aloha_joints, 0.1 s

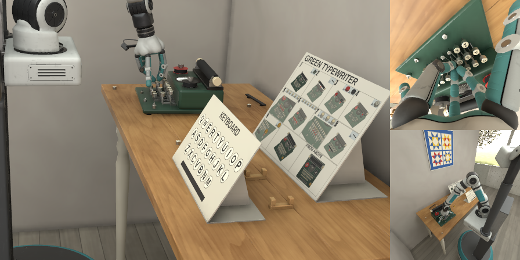R joints -38 22 126 -27 23 66, 452 251 84, 26 -2 -97, 96 -8 26, 5, tips 0 -10 147, 113 -37 129, 7 9 147, -7 8 147, -113 -37 129. Torso joints 669. Base. Camera 26 -1667 580, 27 90 -33, 96 -27 7
[-0.664, 0.376, 2.206, -0.467, 0.403, 1.160, 0.03, 0.000, -0.010, 0.147, 0.113, -0.037, 0.129, 0.007, 0.009, 0.147, -0.007, 0.008, 0.147, -0.113, -0.037, 0.129, 0.669, 0.000, 0.000, 0.000]

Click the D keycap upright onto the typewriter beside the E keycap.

[-0.680, 0.401, 2.183, -0.474, 0.405, 1.183, 0.02, 0.000, -0.010, 0.147, 0.112, -0.037, 0.129, 0.006, 0.008, 0.147, -0.006, 0.008, 0.146, -0.113, -0.037, 0.129, 0.669, 0.000, 0.000, 0.000]
